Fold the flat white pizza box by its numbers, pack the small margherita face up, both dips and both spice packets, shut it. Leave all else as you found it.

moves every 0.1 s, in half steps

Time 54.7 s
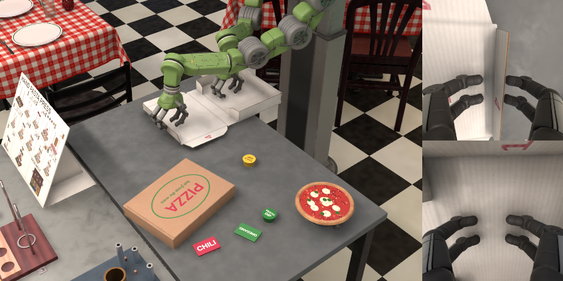C539 R509806703499600499581501558043t519469632i518529632m482528632r482470631e538755774 L451794637486598490420483443033t518526631i518477630m482477631r482526631e532737669

L495482495r500503500
R501514504t500498501i500501501m500503501r500492503 L502496500i500494500m500494500r500504500
Ri500502501
Rt500499501m500504501
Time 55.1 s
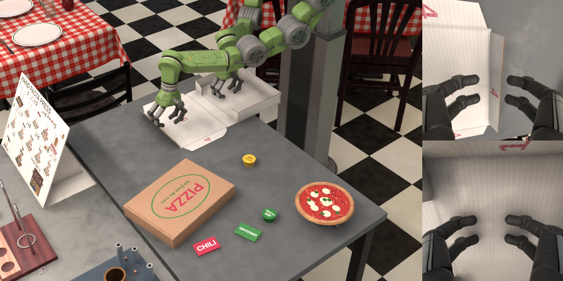C539 R509806703499600499581501558043t519468632i518527631m482528631r482468632e537755774 L450792636486598490420483443043t518529631i518471630m482471631r482529630e532735668

Rt499500500i500503501m500505500r500494502
Ri500504501 L502500498502496500500
Rr500495502 L518496490510478503500
Rt500499500i500502500m500501500r500496502 L535490481517456507500
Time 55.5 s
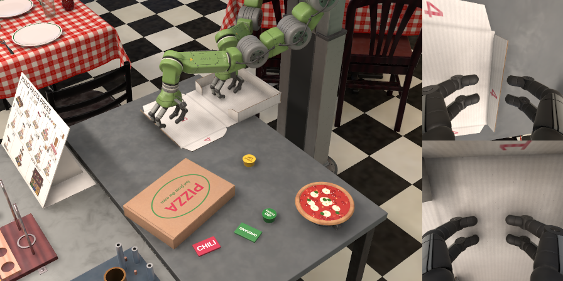C539 R509806703499600499581501558043t518469631i518528631m482530631r482468631e537755774 L452791635485599493426484434043t518530631i518470630m482470631r482530630e533735668

Rt501502500i500497499m500495499r500503500 L553486471527432508500
Rt501505498i500493497m500491497r500508498 L564482465536416505500
Rt500507498i500490496m500488496r500511497 L570482462540408502500
Ri500494498m500493498 L570482462542406500500
